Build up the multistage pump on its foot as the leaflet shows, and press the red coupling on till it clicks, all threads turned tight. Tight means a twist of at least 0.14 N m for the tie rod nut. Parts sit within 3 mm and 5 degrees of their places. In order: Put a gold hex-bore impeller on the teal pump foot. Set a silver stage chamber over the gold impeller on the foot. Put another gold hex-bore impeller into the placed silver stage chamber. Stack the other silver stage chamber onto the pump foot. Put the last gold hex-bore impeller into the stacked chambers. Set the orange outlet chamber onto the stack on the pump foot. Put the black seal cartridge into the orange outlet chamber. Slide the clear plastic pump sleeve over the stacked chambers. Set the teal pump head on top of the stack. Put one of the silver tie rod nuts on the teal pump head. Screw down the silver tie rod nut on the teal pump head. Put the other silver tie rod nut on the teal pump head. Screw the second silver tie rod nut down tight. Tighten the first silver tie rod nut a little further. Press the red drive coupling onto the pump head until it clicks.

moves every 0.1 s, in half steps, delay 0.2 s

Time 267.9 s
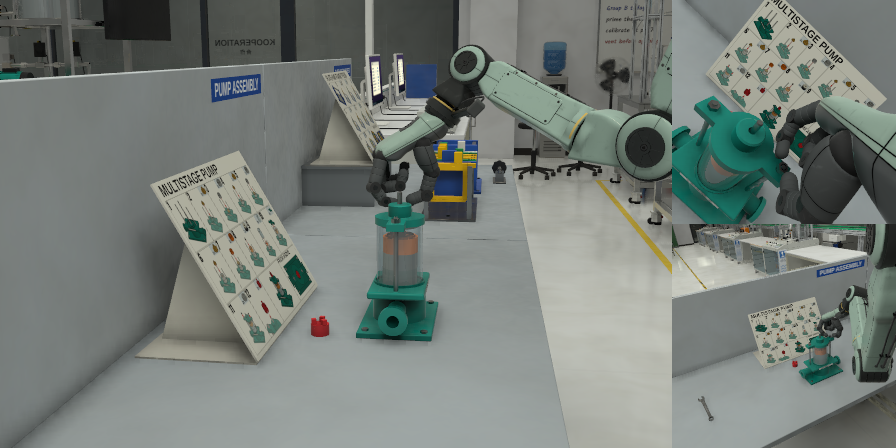C512 R528567609500600500400500500001t512541628i535569631m508553585r487550575e617536557

Rt506507498i495493497
Rt505504499i496496499
Rt506504498
Rt506504498
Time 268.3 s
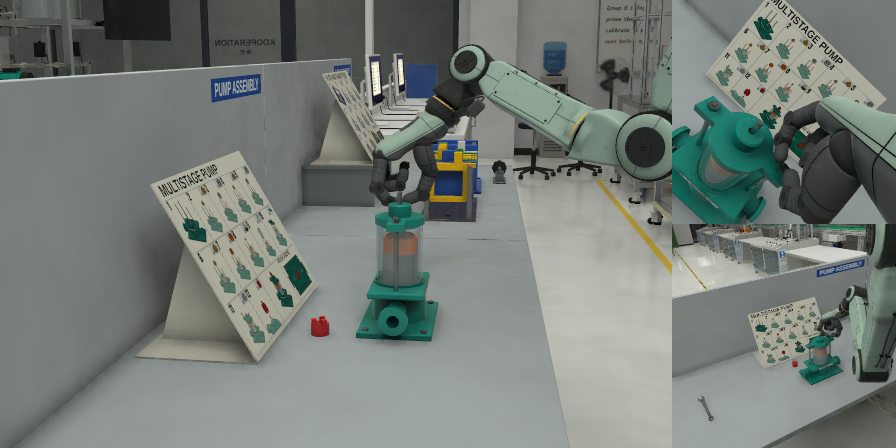C512 R528567609500600500400500500000t513545629i533565631m508553585r487550575e617536557

Rt507504497i497496497
Rt507504497i496496497
Rt507504497i496496497
Rt506505497i496496497
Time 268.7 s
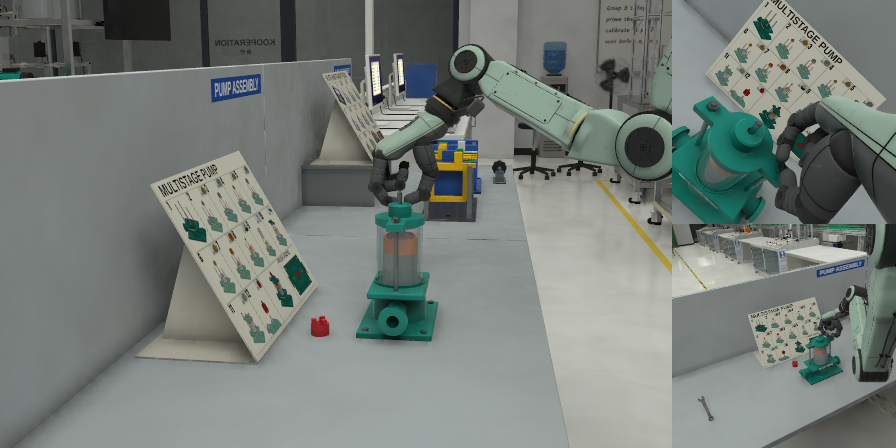C512 R528567609500600500400500500000t517543629i530566632m508553585r487550575e617536557

Rt506505498
hold
Rt502498499i499502499
Rt501496499i499505499
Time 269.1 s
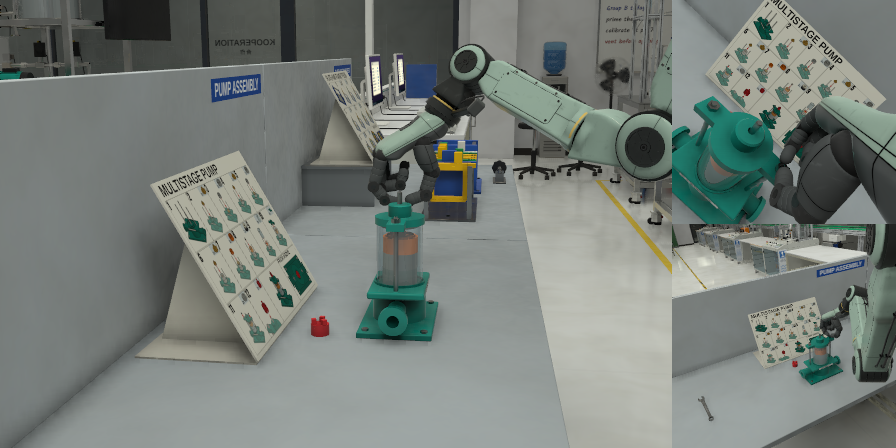C512 R528567609500600500400500500000t522542629i525568632m508553585r487550575e617536557

Ri500505500
Rt496497500i503503500
Rt491500500i508499500
Rt489503500i510496500
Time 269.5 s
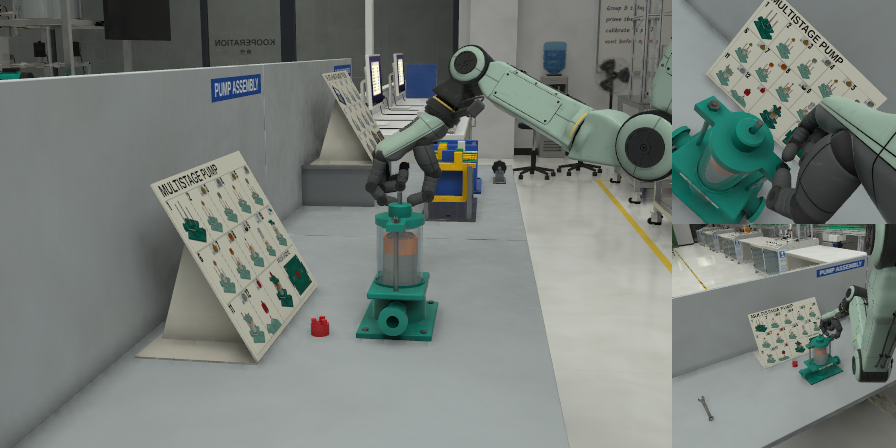C512 R528567609500600500400500500005t523538628i524572631m508553585r487550575e617536557

Rt491505500i507495500
Rt497506500i502494499
Rt503507500i498493499
R500500500t506507499i496493498
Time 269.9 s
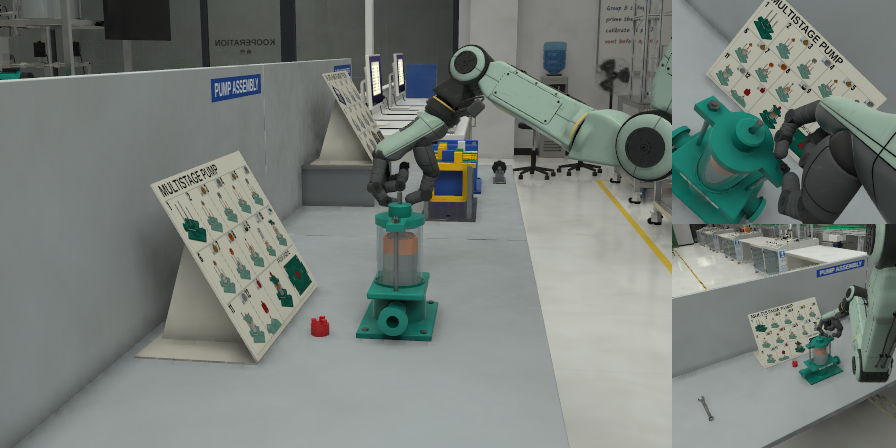C512 R528567609500600500400500500000t511543628i535567631m508553585r487550575e617536557

hold
Rt505504499i496496498
Rt506504498
Rt507503497i496496497
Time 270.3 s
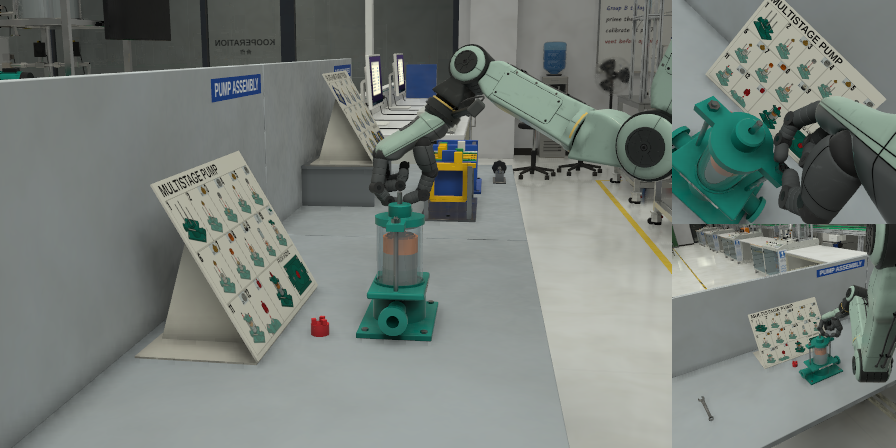C512 R528567609500600500400500500000t513545629i533565631m508553585r487550575e617536557

Rt507504497i496496497
Rt507504497i496496497
Rt506505497i496496497
Rt506505497
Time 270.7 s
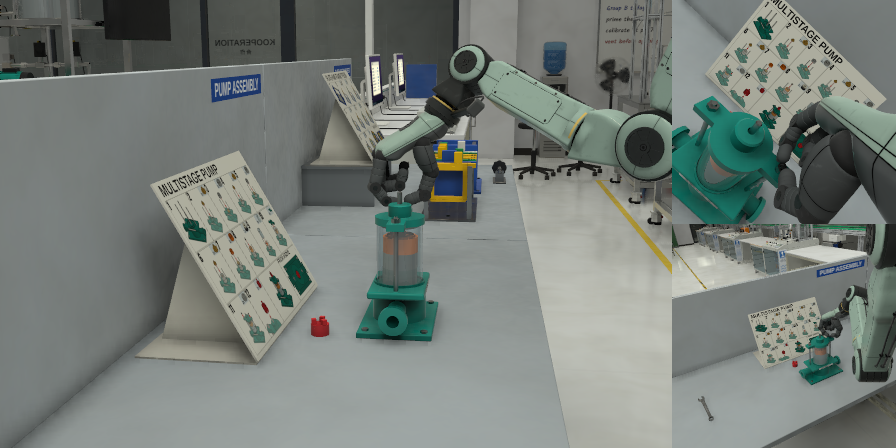C512 R527567609500600500400500500000t518542629i529567632m508553585r487550575e617536557

hold
Rt503499500i500501500
Rt502497500i499504500
Rt501496500i499505500
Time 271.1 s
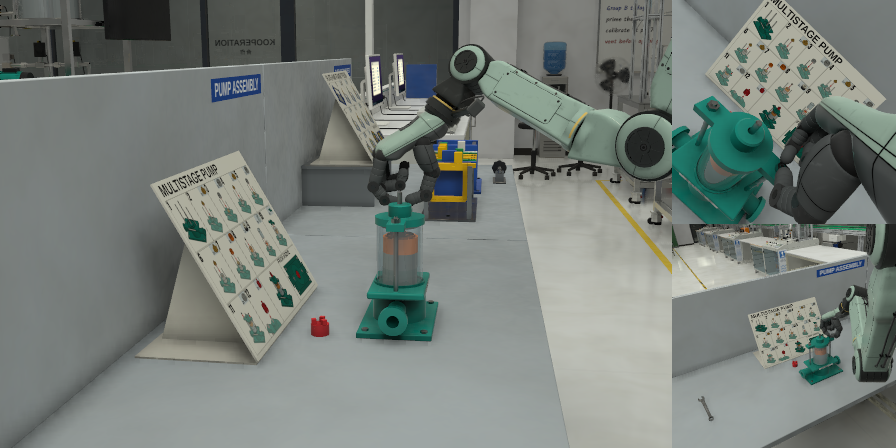C512 R528567609500600500400500500000t522541629i525568631m508553585r487550575e617536557

Rt498497500i502504500
Rt493499500i506501500
Rt489502500i509497500
Rt489504500i509495500
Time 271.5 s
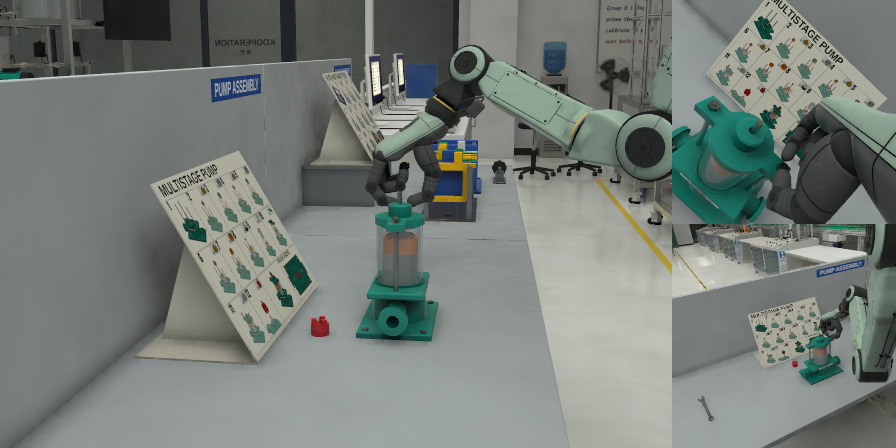C512 R528567609500600500400500500006t522538628i526572631m508553585r487550575e617536557

R500500500t495505500i505495500
Rt501506499i500494499
Rt505507499i496493498
Rt505507498i495493497
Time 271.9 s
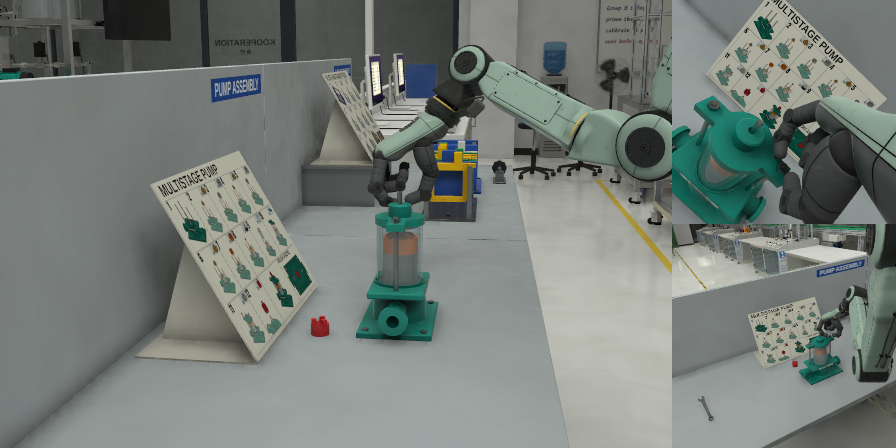C512 R528567609500600500400500500000t511542628i535567631m508553585r487550575e617536557

Rt505504499i496496498
Rt506504499
Rt506504498i496496497
Rt506504498i496496497
